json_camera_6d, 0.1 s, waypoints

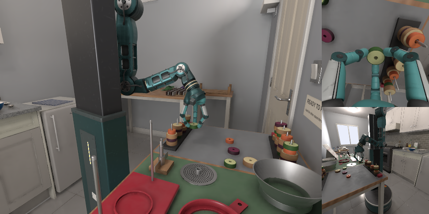R 150 74 767, 2 97 24, -70 -16 70, 36, tips 0 -26 152, 24 14 152, -22 13 152. Base. Camera 1231, -2 -97 -25
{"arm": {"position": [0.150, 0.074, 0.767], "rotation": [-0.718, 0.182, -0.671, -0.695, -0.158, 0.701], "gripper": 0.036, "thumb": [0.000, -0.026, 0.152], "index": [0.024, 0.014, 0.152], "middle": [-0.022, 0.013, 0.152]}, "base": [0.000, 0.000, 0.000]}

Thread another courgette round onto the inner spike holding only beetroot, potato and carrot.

{"arm": {"position": [0.141, 0.045, 0.810], "rotation": [-0.717, 0.185, -0.672, -0.697, -0.168, 0.697], "gripper": 0.023, "thumb": [0.000, -0.017, 0.149], "index": [0.012, 0.007, 0.147], "middle": [-0.009, 0.006, 0.147]}, "base": [0.000, 0.000, 0.001]}
